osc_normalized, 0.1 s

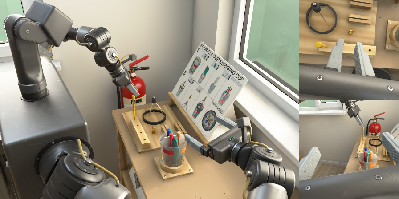R 474 -137 367, -14 99 -7, 98 15 14, 110. L 480 386 220, 52 -14 -85, -25 -97 0, 20. Base. Camera 0 -780 947, 36 77 -52, 90 -43 -2

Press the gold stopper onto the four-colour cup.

[0.000, 0.000, 0.000, 0.000, 0.000, 0.000, -1.00, -0.004, 0.114, -0.018, -0.003, 0.002, 0.010, 0.63, 0.000, 0.000, 0.000]
